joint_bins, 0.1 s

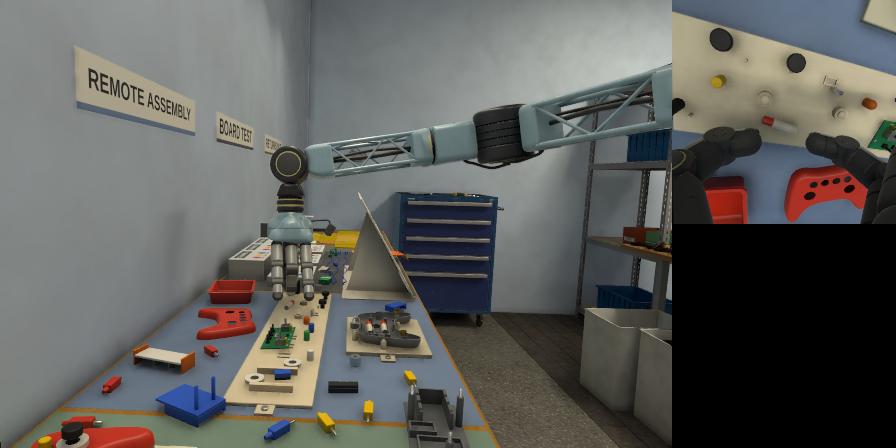R joints 80 96 82 66 -85 82 -99, 622 -595 842, 1 13 -99, 10 99 13, 42, tips 0 -34 158, 30 122 159, 0 31 160, -30 124 157. Torso joints 615. Camera 775 347 1103, -26 -96 -11, -97 26 3

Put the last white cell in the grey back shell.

129 128 127 130 127 125 148 70 128 128 128 128 128 128 128 128 128 128 128 128 128
